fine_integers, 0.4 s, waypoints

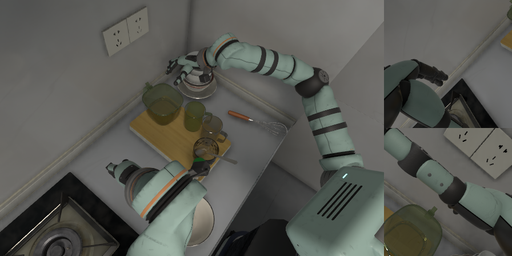R 703 -203 241, 12 17 -98, 99 -3 11, 73, tips 103 4 28, 18 89 104, 3 90 105. L 538 148 334, 0 0 -100, -100 0 0, 81, tips 13 10 103, 18 -89 104, 3 -90 105. Camera 395 221 796, 26 -47 -85, -79 -60 9
70303,-20315,24118,-22075,-21620,-3128,7325,10301,351,2832,1782,8905,10425,340,8966,10526,53823,14818,33381,22211,-22204,-21,8060,1270,1032,10331,1783,-8903,10426,344,-8952,10525

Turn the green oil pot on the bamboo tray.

80277,-22876,13691,-22000,-21345,-4567,7324,10302,352,2817,1785,8896,10429,337,8961,10529,53835,14807,33372,22212,-22205,-14,8060,1270,1032,10331,1783,-8903,10426,344,-8952,10525
